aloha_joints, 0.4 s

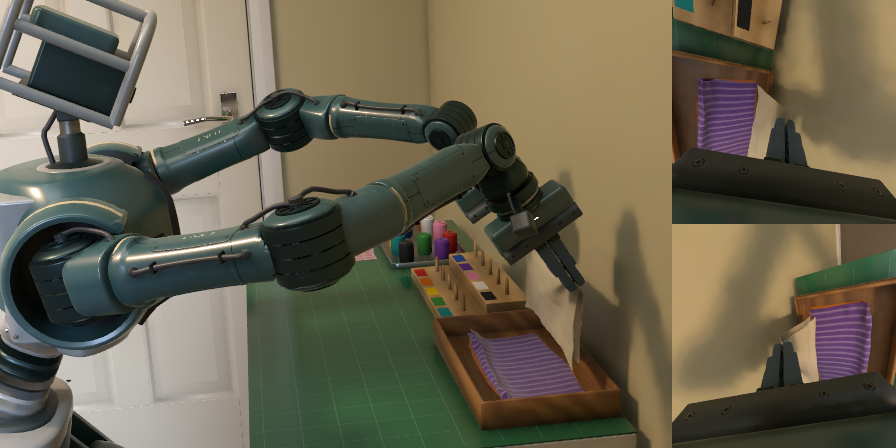R joints 103 32 -91 72 -103 74 -47, 668 -206 179, 54 -1 -84, -84 2 -54, 2. L joints 111 0 -112 50 96 -66 -41, 677 9 177, 53 -1 -85, 85 -3 53, 2. Torso joints 252. Base. Camera 237 -1355 582, 11 96 -25, 99 -13 -6
[1.939, 0.003, -1.951, 0.868, 1.677, -1.148, -0.719, 0.02, 1.790, 0.566, -1.591, 1.251, -1.796, 1.290, -0.827, 0.02, 0.252, 0.000, 0.000, 0.000]

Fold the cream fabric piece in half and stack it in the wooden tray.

[1.894, -0.016, -1.966, 0.825, 1.659, -1.114, -0.730, 0.00, 1.767, 0.550, -1.629, 1.223, -1.808, 1.233, -0.817, 0.00, 0.253, 0.000, 0.000, 0.000]
